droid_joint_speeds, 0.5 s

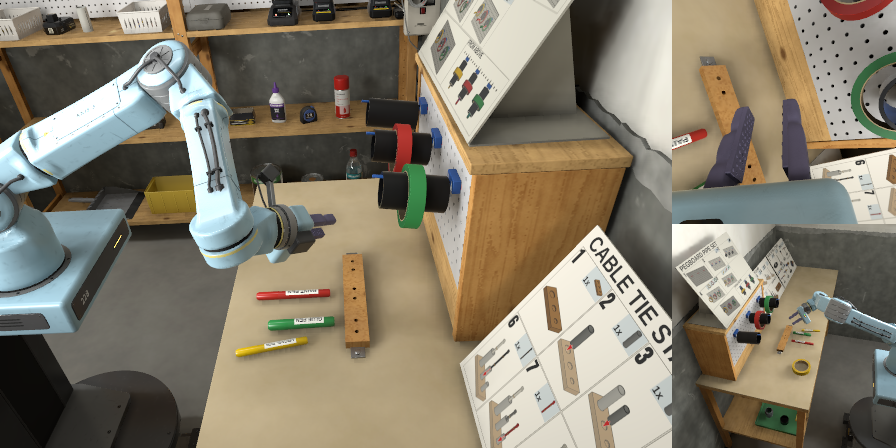R joints -17 63 -66 103 -10 -127 -141, 671 -86 174, 70 61 -37, 56 -15 82, 27. Torso joints 496. Camera 705 -761 643, -2 82 -57, 100 -1 -5

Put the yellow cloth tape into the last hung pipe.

[-0.51, -0.01, -0.20, 0.52, -0.44, 0.15, 0.46, 0.62, -0.002]
